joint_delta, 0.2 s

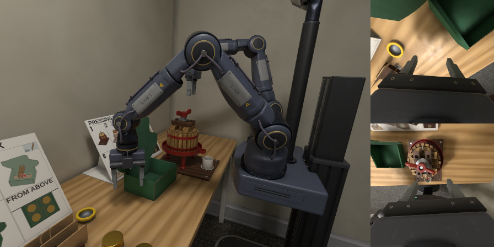R joints -34 23 -11 80 -14 85 23, 451 -99 393, 0 0 -100, 5 -100 0, 75. L joints 17 39 -7 89 -19 46 -62, 487 385 108, -1 -1 -100, -79 -61 1, 75. Torso joints 533. Base. Camera 100 876 482, 35 -91 -24, -93 -37 6

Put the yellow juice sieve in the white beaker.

R500500500500500501500500 L555576526360505545405500 B500500500
